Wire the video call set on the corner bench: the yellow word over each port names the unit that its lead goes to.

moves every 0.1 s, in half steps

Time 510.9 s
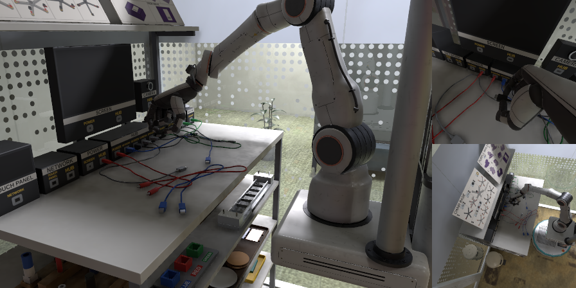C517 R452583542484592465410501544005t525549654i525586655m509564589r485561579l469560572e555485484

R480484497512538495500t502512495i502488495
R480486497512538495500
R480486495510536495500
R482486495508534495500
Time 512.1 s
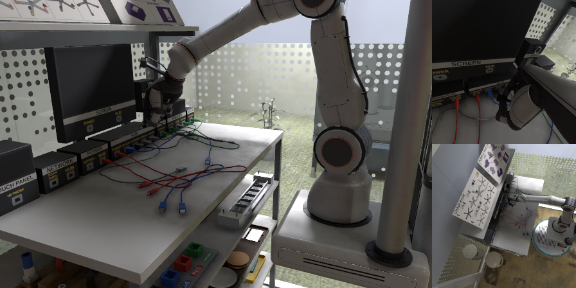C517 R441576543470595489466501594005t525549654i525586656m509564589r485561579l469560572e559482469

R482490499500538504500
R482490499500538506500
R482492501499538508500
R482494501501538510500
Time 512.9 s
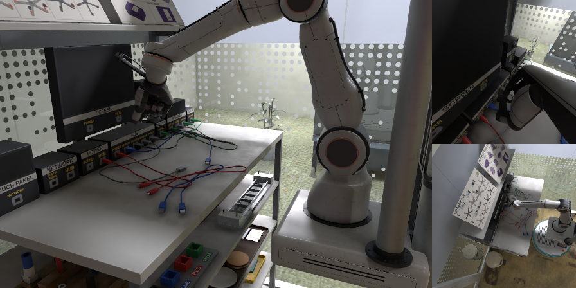C517 R432573545455589509521500598005t525549654i525586656m509564589r485561579l469560572e549484469

R478498504505536514500
R478498506505536514500
R474498508505530510500
R471500510504518506500
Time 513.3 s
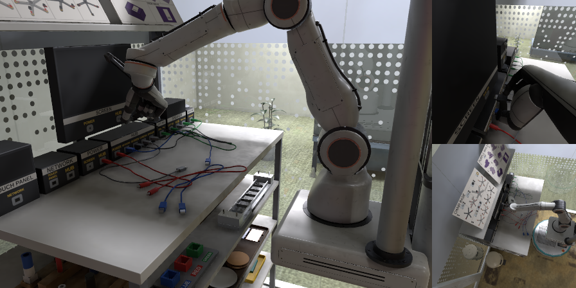C517 R426572547452584523544500590005t525549654i525586656m509564589r485561579l469560572e541487470

R479500509502508504500
R490498503
hold
hold
R502498500
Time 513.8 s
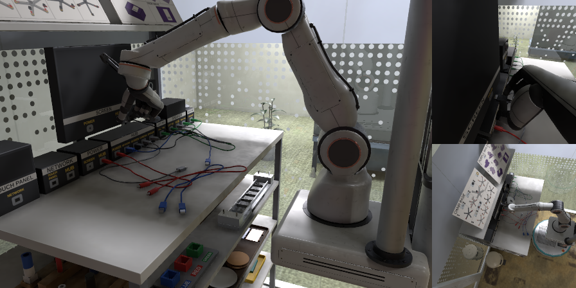C517 R424573548451584525545500589005t525549654i525586656m509564589r485561579l469560572e537489470

R502498500500502500500
R500498502500502498500
R494498504497504492500
R490498505495506490500
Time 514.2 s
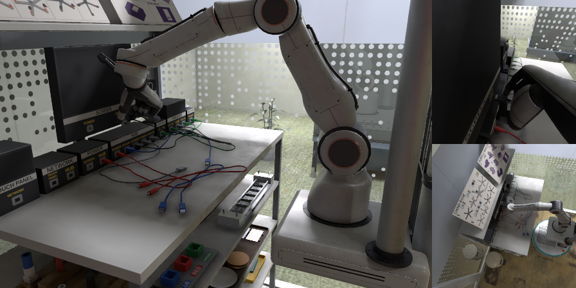C517 R423573549454585525547500588005t525549654i525586656m509564589r485561579l469560572e535490471

R490498503
R492498503498500498500
R494498504
R494498504
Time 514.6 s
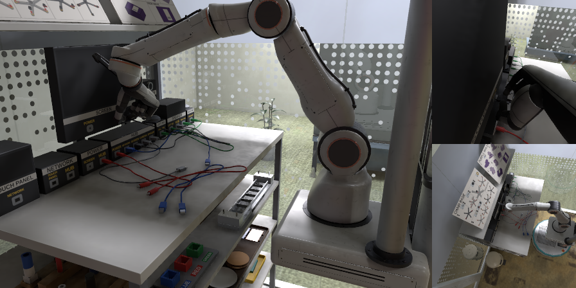C517 R421573550456587523548500588005t524549654i525586656m509564589r485561579l469560572e532492472

hold
Rt503512496i502487494
hold
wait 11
Rt504511495i502487493
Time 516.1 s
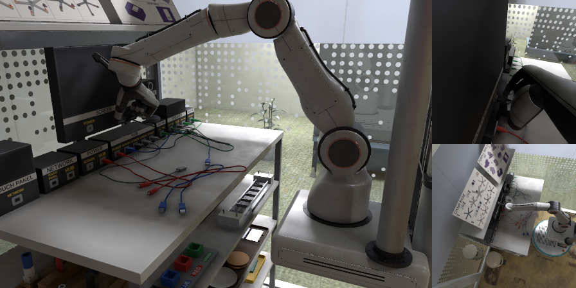C517 R421573550456587523548500588004t524549654i525586656m509564589r485561579l469560572e532492472

hold
hold
hold
hold
R496498502502504500500t504515494i503485492
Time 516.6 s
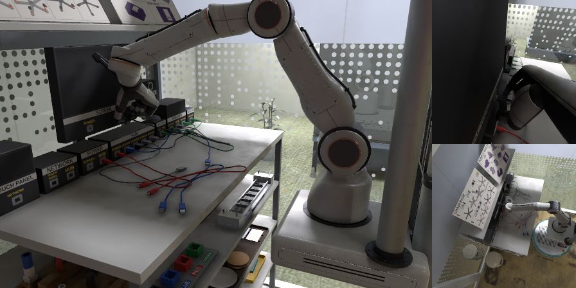C517 R421573549456587523548500588005t525549654i525586656m509564589r485561579l469560572e532492472

R492498503502510500500t505524489i505477486m500500501r500500501l501499501
R490500501500512502500t505527487i506474484
R490500503502510506500i506473483m501500500r500501500
R490500505t505527486m500500499r500501499l500500499
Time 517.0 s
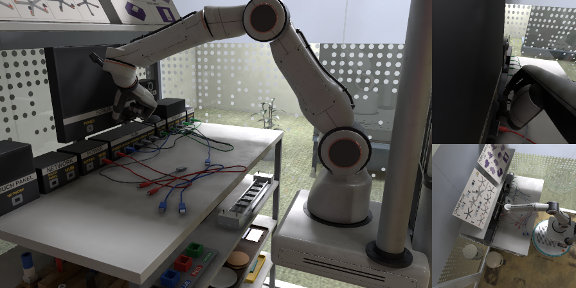C517 R420573550456586528554501584004t525549654i525586656m509564590r486561580l469559573e529494472

hold
R492500505500500502500
R494500504
hold
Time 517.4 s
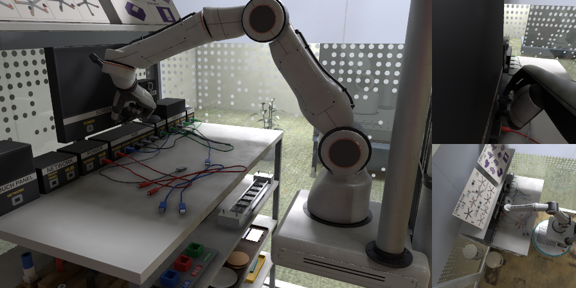C517 R419573550455585528555501584004t525549654i525586656m509564589r486561580l468559572e528494472

R494498504502500502500
R492498507
hold
R490498507
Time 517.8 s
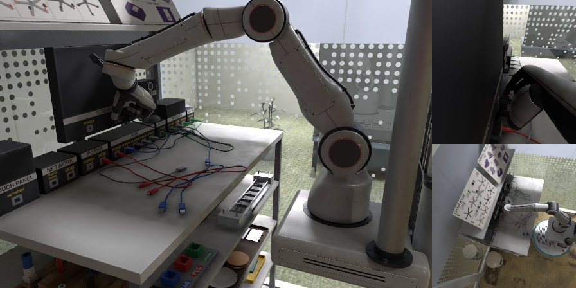C517 R419573550454584529555501584004t524549654i525586656m509564589r486561580l468559572e528494472

hold
hold
hold
hold
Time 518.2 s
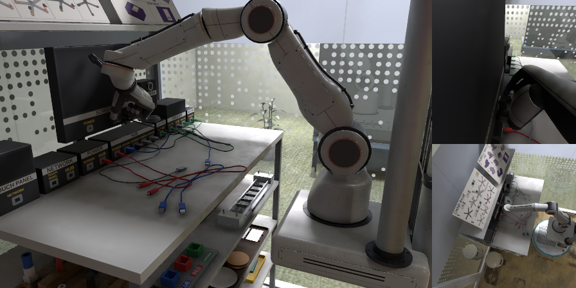C517 R418573551455584529555500584004t525549654i525586656m509564589r486561580l468559572e528495472

R500498500t504521490i504479488
R502498498t501507497i501492497
Rt500499500i500501500
Rt500498500
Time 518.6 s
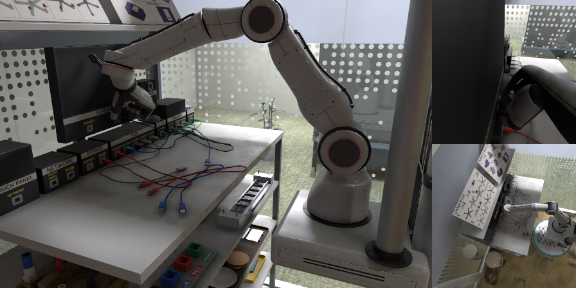C517 R418573550454584529555500584005t525549654i525586656m509564589r486561580l468559572e528495472

R512500495t500497500i500502500
R523500490t500497500i500501499
R529500490498502498500i500501499
R528504492498502494500t500498500i500501500m500499504r500499502l500499502
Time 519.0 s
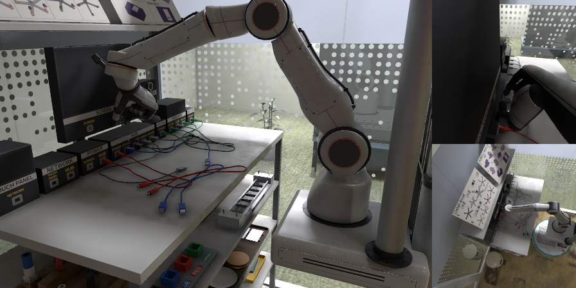C517 R422573549455584529555501584010t525546654i525589656m509564589r486561580l468559572e531493471

R522506494498502494500t500498500m500498509r500500505l502496504
R518506495498502494500m500497511r500499506l501498507
Rm500499510r500495507l501499505
Rm500500507r500496506l501500503
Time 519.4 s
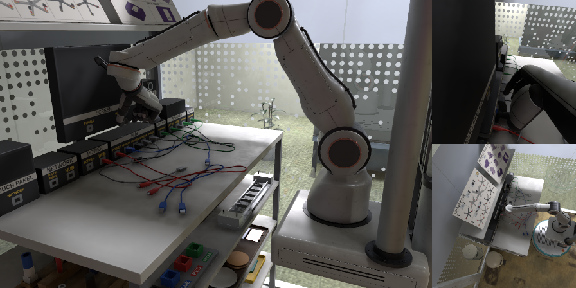C517 R425575548458586528556500583010t525544654i525589656m509561601r486559586l469556578e532492471

R502498500m500500503r500498506l501500502
Rm500501502r500501505l500500502
Rr500500503l500500502
Rr500500502l500500502
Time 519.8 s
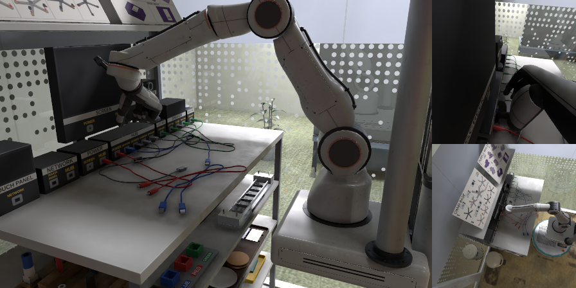C517 R425575548459587528556500583011t525543654i525590656m509562605r486557593l469556582e532492471

Rm500500501l501500502
R504496502l501500502
Rl501500502
R502498502
hold
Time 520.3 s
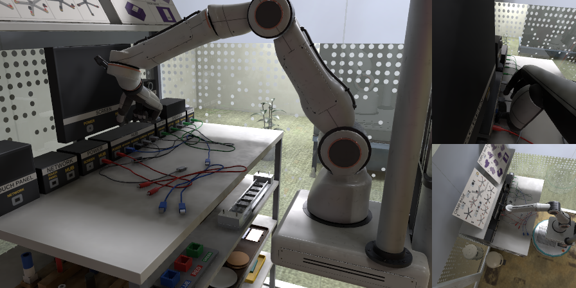C517 R425575548459587528556500583011t525543654i525590656m509561605r486557594l470556584e532492471

hold
R518502495498498500500t500505500i500496500
R533506490498492498500
R541506489498480494500i500496500
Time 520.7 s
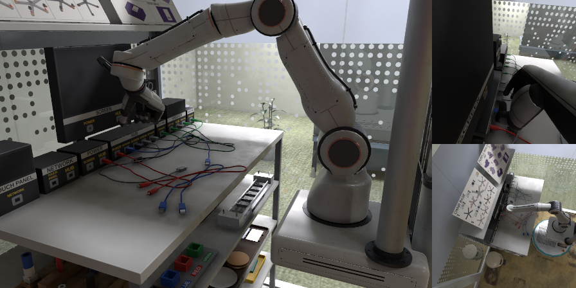C517 R427575547458587527555500584007t525546654i525588656m509561605r486557594l470556584e535490470

R537504491495470490500t500501499i500498499r500500499
R534504494493466488500t501509496i502490495m500500496r500501496l500500498
R530506494495466488500t500498500i500499500m500501500r500501500l500500501
R528506496495466488500t500506498i501493498m500500499r500500499l500500499
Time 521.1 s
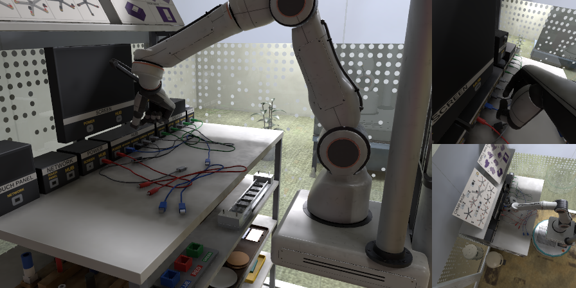C517 R435578544461591514532500595000t525552652i526581654m509561603r486558592l470556583e545485469

R528506496497466488500t499496503i499504503m500500503r500500502l500500501
R526506500497466490500
R524510500497464492500
R524510502499464492500
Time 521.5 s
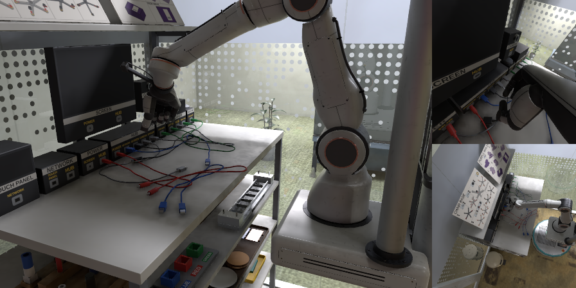C517 R440580543465594503510500600002t524549655i525584656m509561606r486557593l469556584e552483469

R522512504499466492500
R521514507500464494500
R519514509500464496500
R521512509500464498500
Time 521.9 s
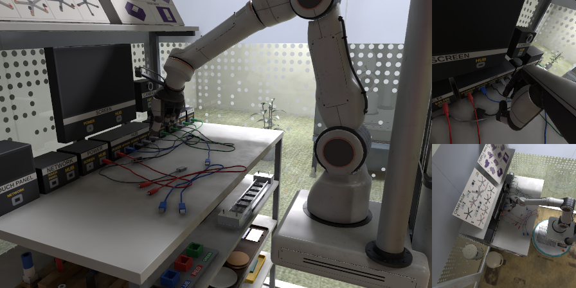C517 R445583544472596493479501598003t524549655i525584657m509562606r486557594l469556584e557482469

R519514509500466498500
R519514507500468500500
R517512507500470502500
R515510507500474502500
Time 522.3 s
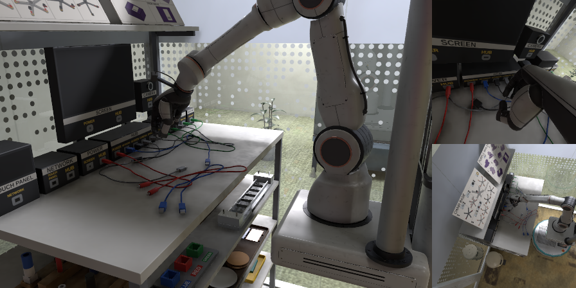C517 R448587545475596487455500589003t524549655i525584657m509562606r486557594l469556584e559482471

R512514505500476502500
R512516503498476502500
R512516505498476502500
R508514503498474502500
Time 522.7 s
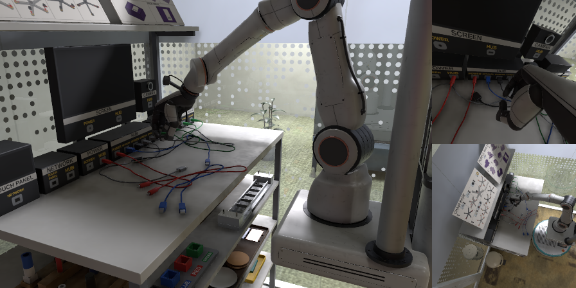C517 R451590546477596482440500580003t524549655i525584657m509562606r486557594l469556584e558482474

R506516502498474502500
R506522502496472502500
R504528500496466504500
R500534498496466504500
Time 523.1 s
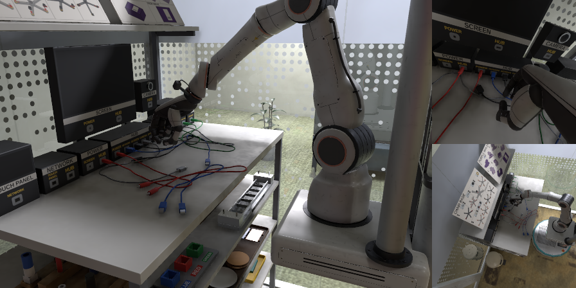C517 R452595546480595476424500564003t524549655i525584657m509562606r486557594l469556584e555484480

R498540496494470504500
R500542496496480504500
R502538498498492502500
R502526496
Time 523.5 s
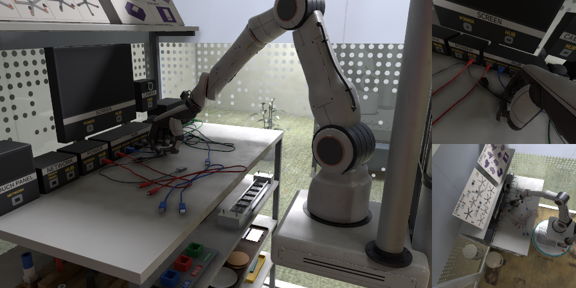C517 R451604546482594471414500552003t524549655i525584657m509562606r486557594l469556584e550488487

hold
hold
Rt500505500i500497501
Rt500507500i500496501
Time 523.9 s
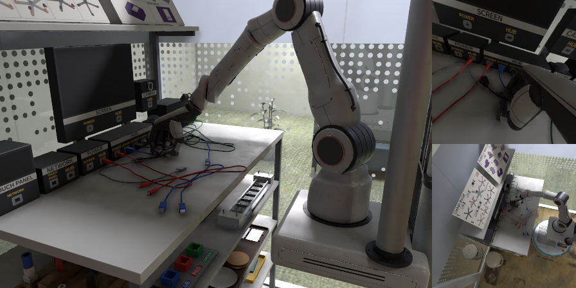C517 R451605546482594471415500552002t524550655i525584656m509562606r486557594l469556584e550488487

Ri500495500
Rt500504500i500500499
Rt500503500
Rt500503500i500501500
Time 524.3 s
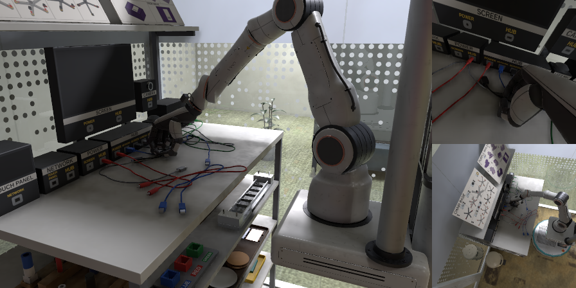C517 R451605546482594471415500552000t524557655i526583656m509562606r486557594l469556584e550488487

Rt500504500
Rt500504500i500501501
Rt500504500
Rt500500499i500499500
Rt500502498i500496499m500500498r500500499l501500499
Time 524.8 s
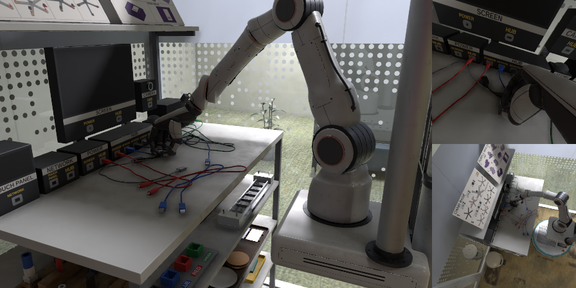C517 R451605546482594471415500552000t524562655i526583656m509562606r486557594l469556584e550488487

Rt501506496i501492497m500499495r500500496l501501496
Rt502510495i502489495
Rm500500495r500500496l501501496
Rm500500495r500500496l501501497
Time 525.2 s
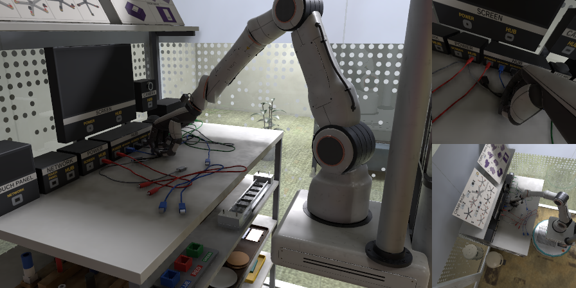C517 R451605546482594471415500552000t525563653i526580656m509561600r486557589l470557580e550488488

Rm500500495r500500496l500501497
R502496498m500500496r500501496l500501497
R506482498m500500496r499501496l500501497
R508464499t501509495m500500496r499501496l500501497
